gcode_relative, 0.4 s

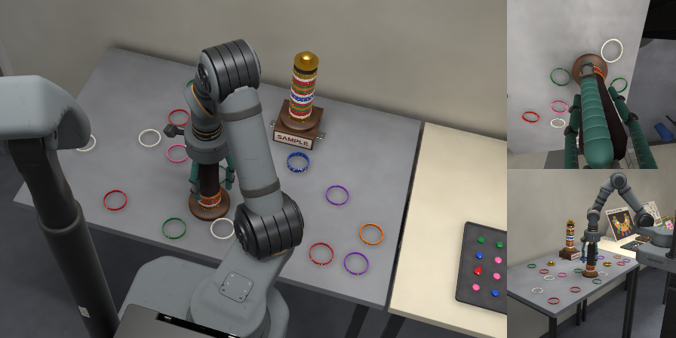R 445 175 92, 0 0 -100, -76 -65 0, 76. Base. Camera -396 -156 1388, 57 15 -81, 29 -96 3

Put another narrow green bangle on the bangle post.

G91 G1 X-0.1 Y-0.3 Z8.6 A0.0 B0.0 C0.0 S76.4
